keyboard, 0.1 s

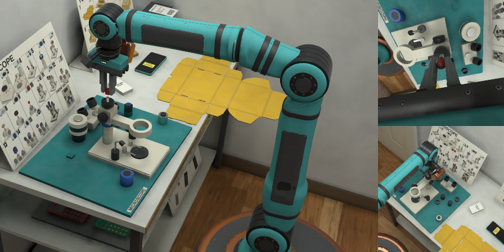R -152 922 1305, 0 100 0, -92 0 40, 17. Camera 1158, 6 62 78, 100 -10 0

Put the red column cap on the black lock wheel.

> x17
